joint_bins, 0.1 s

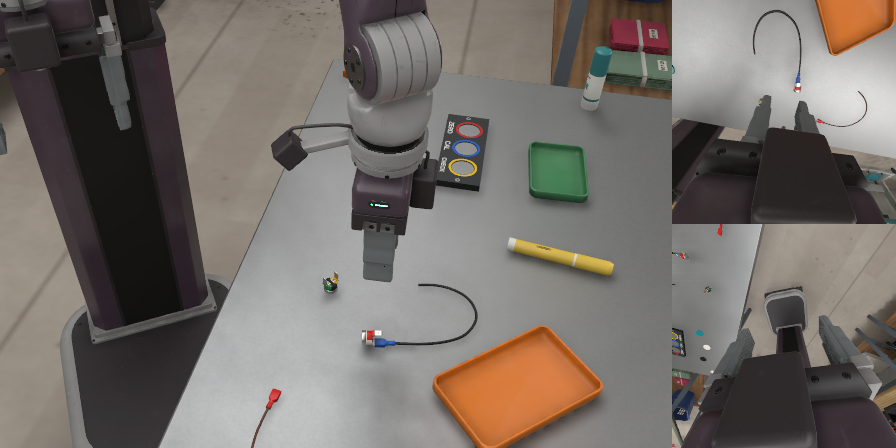R joints -24 17 34 92 0 37 24, 412 -36 265, 0 0 -100, 0 -100 0, 94. L joints 5 62 8 81 -1 30 56, 521 228 112, -1 1 -100, 86 -50 -1, 36. Torso joints 887. Camera 1002 -1 646, -69 26 -68, 35 94 0

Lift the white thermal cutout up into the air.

128 128 128 128 128 128 128 255 126 137 127 119 129 129 137 98 128
